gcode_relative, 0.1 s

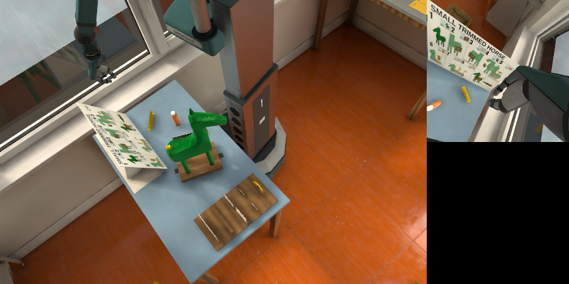R 304 438 1084, -17 -42 -89, 37 81 -45, 3, tips 16 34 124, 16 61 125, 7 43 74. Base. Camera -722 722 2108, 40 -27 -88, -75 -65 -14

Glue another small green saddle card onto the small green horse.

G91 G1 X-1.5 Y0.8 Z0.8 A0.0 B0.0 C0.0 S3.7
M100 (base) -15.4 -0.3 2.1
